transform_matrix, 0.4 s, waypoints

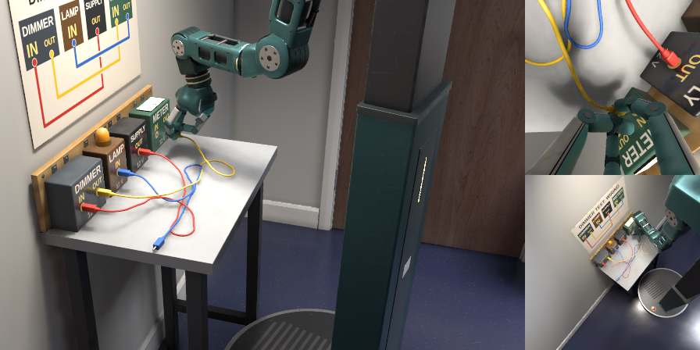R 448 -28 51, 41 11 -90, 87 24 43, 17, tips 0 23 124, 11 6 148, -13 8 150. Base. Camera -400 1049 672, 43 -77 -47, -87 -50 3
matrix: -0.263 0.872 0.413 0.448 0.965 0.237 0.115 -0.028 0.002 0.429 -0.903 0.051; gripper: 0.017; thumb: 0.000 0.023 0.124; index: 0.011 0.006 0.148; middle: -0.013 0.008 0.150
base: 0.000 0.000 0.000

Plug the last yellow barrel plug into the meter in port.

matrix: -0.265 0.871 0.414 0.457 0.964 0.239 0.114 -0.027 0.000 0.429 -0.903 0.049; gripper: 0.002; thumb: 0.000 0.022 0.124; index: -0.005 -0.003 0.138; middle: 0.005 -0.003 0.138
